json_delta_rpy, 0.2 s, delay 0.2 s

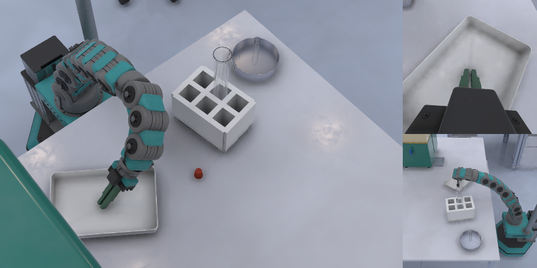R 613 -234 780, -7 -64 -77, -99 11 0, 5. Camera 1335 -492 2391, -38 33 -86, 64 77 1

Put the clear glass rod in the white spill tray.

{"arm": {"position": {"x": -0.1, "y": 0.3, "z": 0.2}, "grip": 0.25}}
